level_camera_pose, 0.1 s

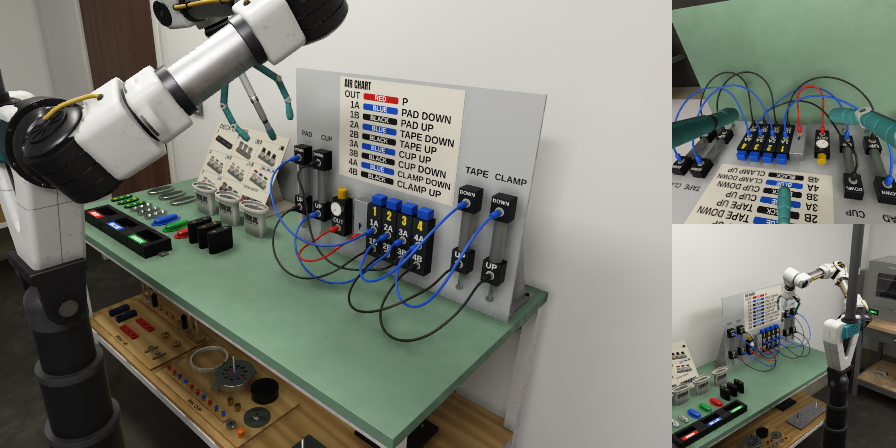R -144 232 1097, 40 91 9, -22 0 98, 110, tips 0 -62 200, 53 31 199, -53 31 199. Base. Camera 668, 1 38 92, 100 -1 0
R464558524540591509478500598110t500500500i500500500m500500500 B500500500

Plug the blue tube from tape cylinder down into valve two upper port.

R463557524540591509479500598110i499499500m501499500
